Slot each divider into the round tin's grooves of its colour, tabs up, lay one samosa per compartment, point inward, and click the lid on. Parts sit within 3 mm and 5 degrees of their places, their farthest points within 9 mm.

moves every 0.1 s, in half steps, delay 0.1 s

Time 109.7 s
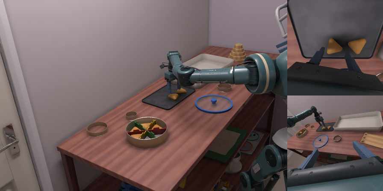C526 R687648679413545519526509596110e788660630 L535702669500600499579500561066e545647595

hold
L502512500
L502524500
L500528500
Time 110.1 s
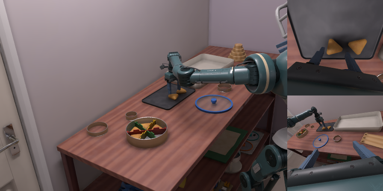C526 R687648679413545519526509596110e788660630 L536704669500600500579500561066e545647595

L500526498
L500526500
L500522500
L500512500
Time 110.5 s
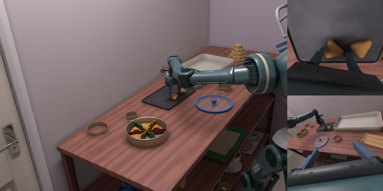C526 R687648679413545519526509596110e788660630 L536709669500600500579500561066e545649595

hold
hold
L500500500500500500497
L500500500500500500496
hold
